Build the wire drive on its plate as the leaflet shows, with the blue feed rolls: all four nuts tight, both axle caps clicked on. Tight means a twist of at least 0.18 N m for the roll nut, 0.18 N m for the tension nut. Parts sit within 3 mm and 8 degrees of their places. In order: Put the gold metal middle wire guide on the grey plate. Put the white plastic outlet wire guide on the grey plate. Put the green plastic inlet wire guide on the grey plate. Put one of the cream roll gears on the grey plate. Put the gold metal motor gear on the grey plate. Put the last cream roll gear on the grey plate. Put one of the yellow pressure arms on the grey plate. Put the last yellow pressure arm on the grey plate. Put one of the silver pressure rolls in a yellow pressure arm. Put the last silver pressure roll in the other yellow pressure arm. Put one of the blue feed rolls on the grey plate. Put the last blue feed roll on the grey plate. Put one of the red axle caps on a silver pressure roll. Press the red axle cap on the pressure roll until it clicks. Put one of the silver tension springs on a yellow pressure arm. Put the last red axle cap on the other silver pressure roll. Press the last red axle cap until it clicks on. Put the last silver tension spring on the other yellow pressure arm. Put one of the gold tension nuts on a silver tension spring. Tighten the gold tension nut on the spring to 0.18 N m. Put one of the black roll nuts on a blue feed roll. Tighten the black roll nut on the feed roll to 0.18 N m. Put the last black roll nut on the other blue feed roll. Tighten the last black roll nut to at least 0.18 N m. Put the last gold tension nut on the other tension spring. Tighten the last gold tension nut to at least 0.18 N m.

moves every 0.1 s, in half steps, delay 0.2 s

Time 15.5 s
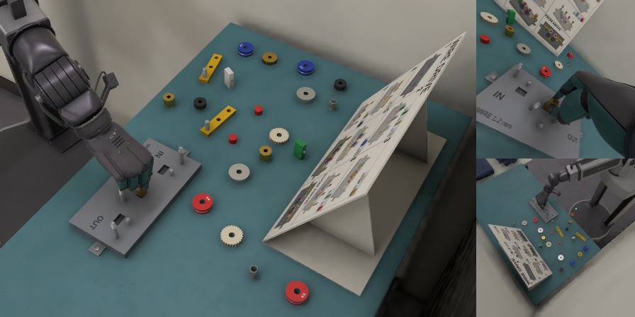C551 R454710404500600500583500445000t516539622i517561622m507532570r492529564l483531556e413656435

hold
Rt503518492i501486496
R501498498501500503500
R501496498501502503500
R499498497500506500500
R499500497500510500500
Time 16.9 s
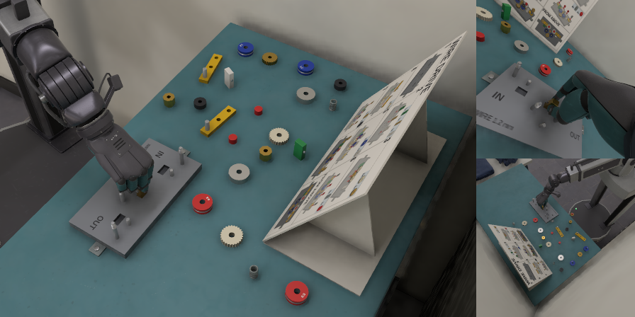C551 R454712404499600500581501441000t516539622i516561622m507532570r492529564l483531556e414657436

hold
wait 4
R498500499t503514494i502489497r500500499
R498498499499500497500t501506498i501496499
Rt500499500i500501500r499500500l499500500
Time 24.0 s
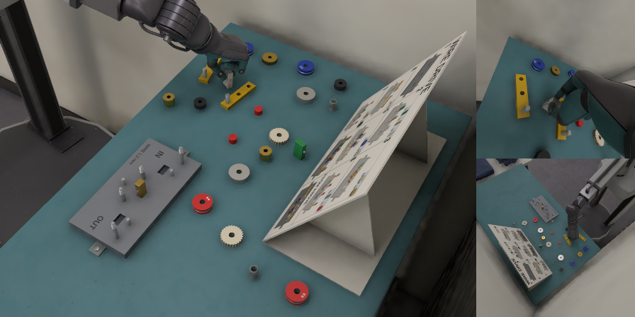C551 R493712480500600500587500549000t515539621i516561622m507533577r492528567l483530559e448658473

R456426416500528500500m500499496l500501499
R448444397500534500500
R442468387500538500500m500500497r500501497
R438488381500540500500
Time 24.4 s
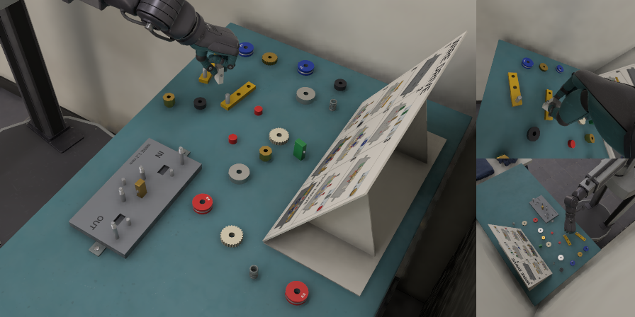C551 R486699468500600500594500535000t515539621i516561622m507532573r492528565l483531557e438646464

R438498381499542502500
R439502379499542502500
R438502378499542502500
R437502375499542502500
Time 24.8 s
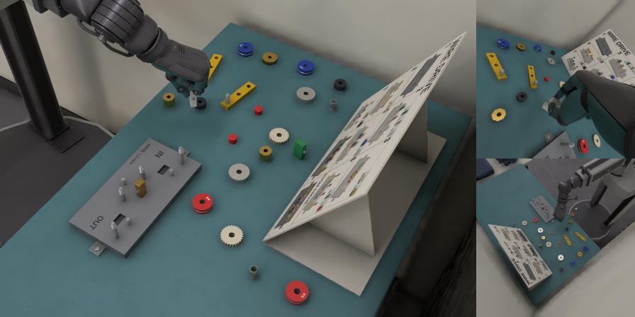C551 R474696444500600501600500507000t515539621i516561622m507532571r493529564l483531556e425645451

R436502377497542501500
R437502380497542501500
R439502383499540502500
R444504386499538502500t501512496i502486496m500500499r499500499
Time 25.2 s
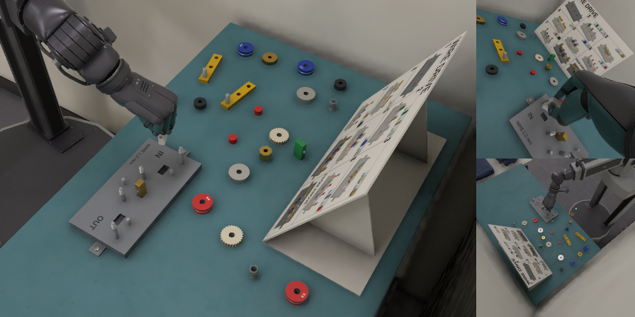C551 R459696415501600501596499473000t515539621i516561622m507532571r493529564l483531556e415645438

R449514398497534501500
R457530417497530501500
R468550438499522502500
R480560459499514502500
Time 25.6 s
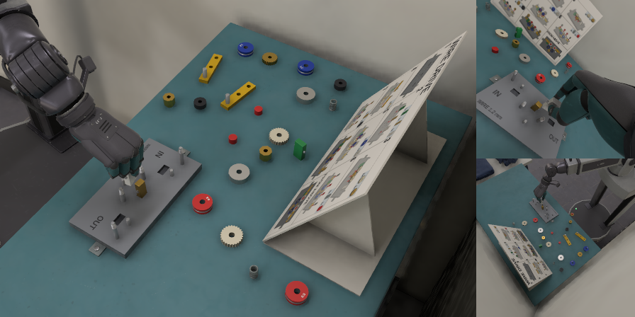C551 R449698397501600501588499453000t515539621i516561622m507532570r492529564l483531556e408647426

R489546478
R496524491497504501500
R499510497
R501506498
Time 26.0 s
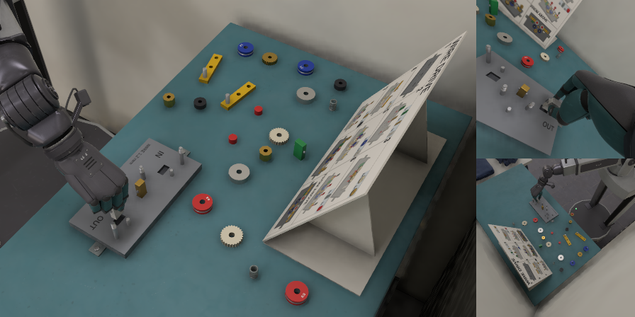C551 R445708389501600500583500445000t515539621i516561622m507532570r492529564l483531556e407655422

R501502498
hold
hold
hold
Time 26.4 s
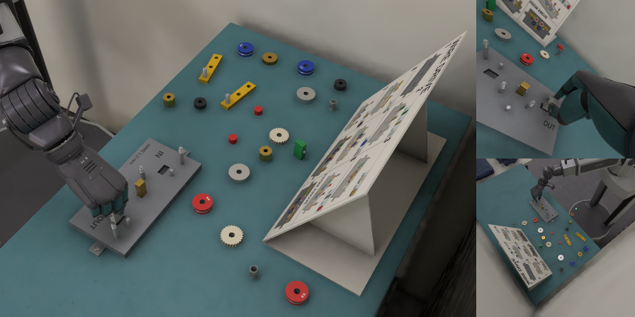C551 R445709389500600500583500444000t515539621i516561622m507532570r492529564l483531556e407655422

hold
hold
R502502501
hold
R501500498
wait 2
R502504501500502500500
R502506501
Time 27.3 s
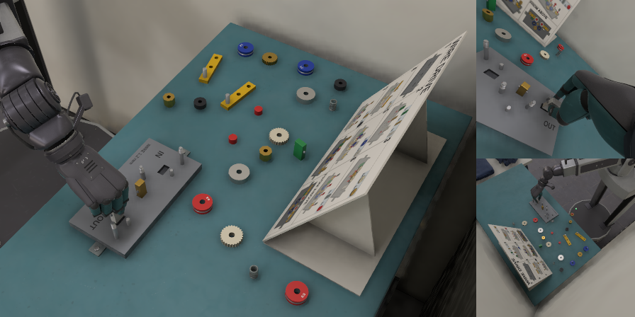C551 R445709389500600500583500444000t515539621i516561622m507532570r492529564l483531556e407655423

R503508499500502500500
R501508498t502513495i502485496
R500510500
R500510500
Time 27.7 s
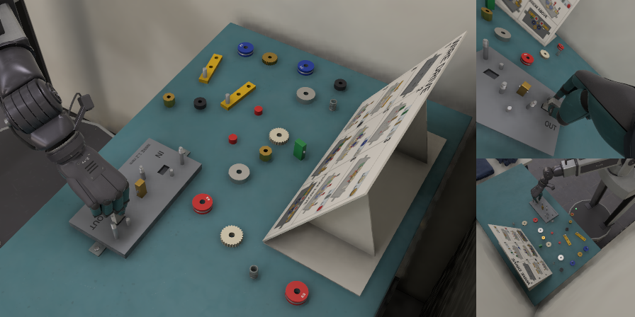C551 R445710389500600500582499443000t515539621i516561622m507532570r492529564l483531556e407657423

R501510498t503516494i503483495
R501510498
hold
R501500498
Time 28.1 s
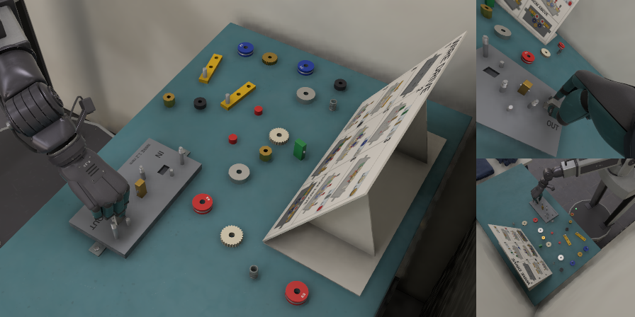C551 R445712390500600500582499443000t515538622i517559622m507532570r492529564l483531556e407658423

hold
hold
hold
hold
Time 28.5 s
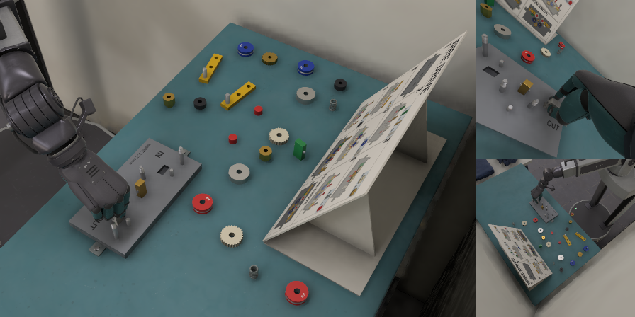C551 R445712389500600500582499443000t515538622i517559622m507532570r492529564l483531556e407658423

hold
Ri502485495
R500500500502500501500t501508497i501493498
Rt500499500i500499500r499500500
Ri500499500r500500501
R501498498t500499500i500499500r500500499
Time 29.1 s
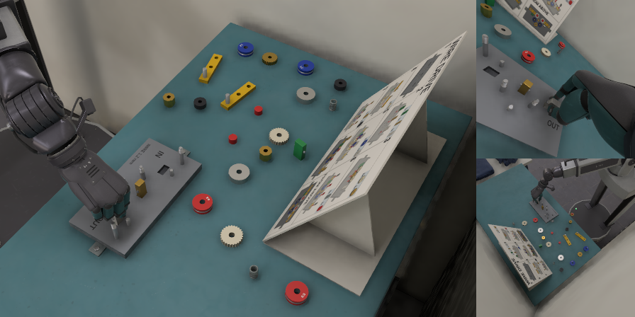C551 R445712390500600500582500443000t515538622i517561622m507532570r492529564l483531556e407658423

Rt500499500i500501500r500500499
Rt500499500r500500499
Rt500494500i499505501m500500502r500500501l500500501
R500498500t500494500i499505501m500501508r500500503l500500506
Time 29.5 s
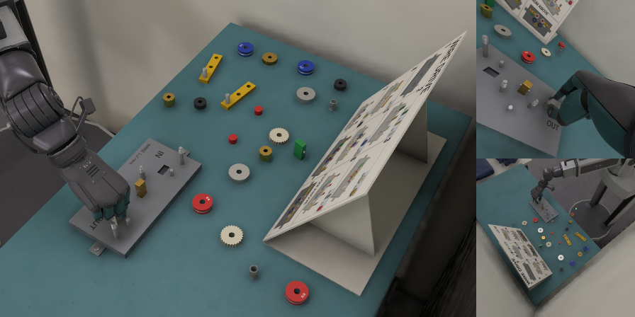C551 R445712390500600500582500443000t515535622i517562622m507532570r492529564l483531557e407658423

R500488500i499503501m500501511r499501509l500500505
R504474500t500499500i499499500m500501507l500501509
R516460504500502500500t500497500i499502500m499503509l500501504
R533452514500504500500t500494500i499506500r500501503l500501504
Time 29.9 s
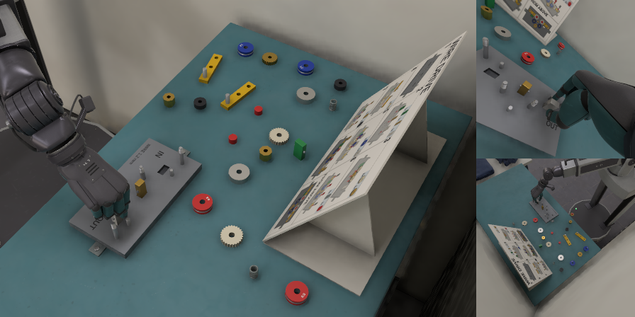C551 R446709390500600500582500443004t515530622i515566623m507533580r491529572l482531562e408655423

R564468529500506500500t501492500i500508501m499503506r500501503l500501503
R591488542500508500500r500501503
R611500551500510500500t500497500i500503500r500501503l500501502
R622500557500510500500l500501502
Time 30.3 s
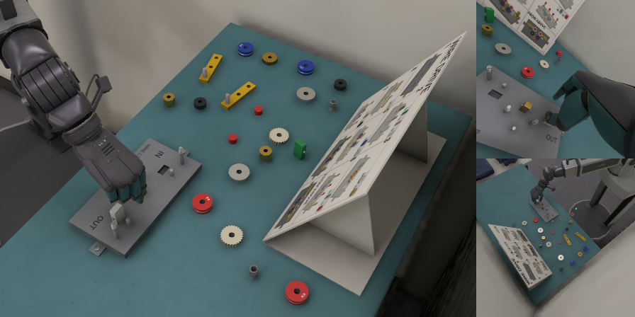C551 R461702397500600500579500439017t515523622i515573623m506536586r491531576l482532567e418650428

R625500559500510500500l500500504
R625500559501510498500l500500503
R627500560501512498500l500500501
R629500561501512498500l500500501
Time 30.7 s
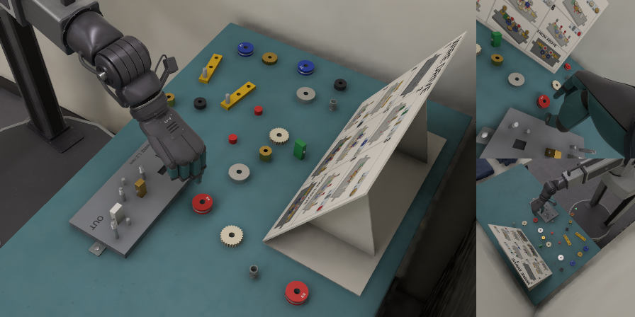C551 R484702408499600500575501434017t515522622i515573623m506537587r491531578l482532570e442650439

R631500562501512498500
R629500561501510498500
R617500557498510499500
R602502548498510499500
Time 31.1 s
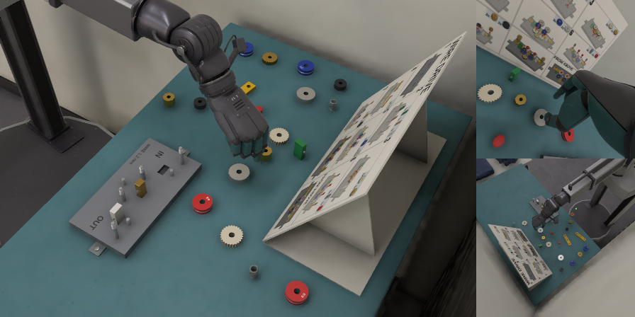C551 R511702421499600501569501427017t515522622i515573623m506537587r491531578l482532570e468650450

R578506537
R555510524501504498500
R530514512
R515516506501502498500
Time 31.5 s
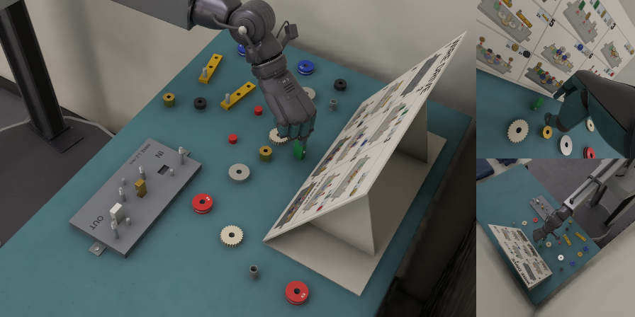C551 R529703429499600500565500424017t515522622i515573623m506537587r491531578l482532570e485652457

R503512502
hold
R499502497
hold
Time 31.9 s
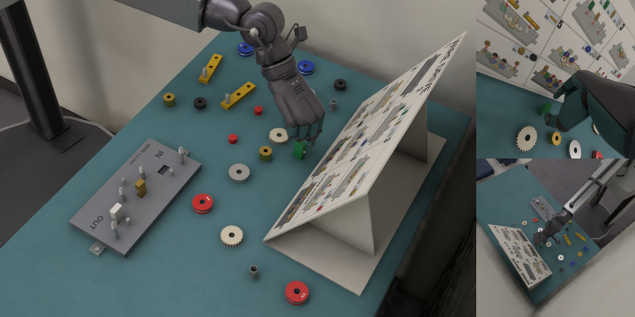C551 R531706430500600500564500423017t515522622i515573623m506537587r491531578l482532570e487654458

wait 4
R497498496
hold
hold
R498500499
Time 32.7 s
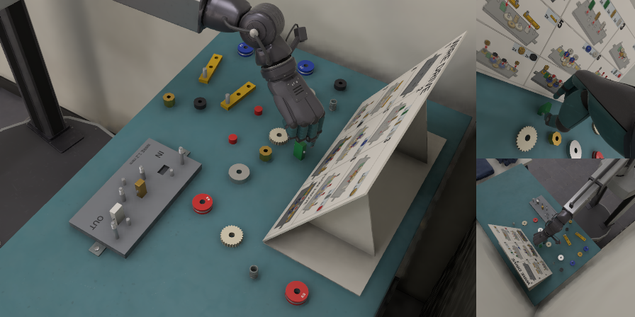C551 R531706430500600500564500423017t515522622i515573623m506537587r491531578l482532570e487654458

hold
R498502499
R498508499500496500500
R498516499500492500500t500503500i500499500
R498524499500492500500t500506500i500495500
R498530499
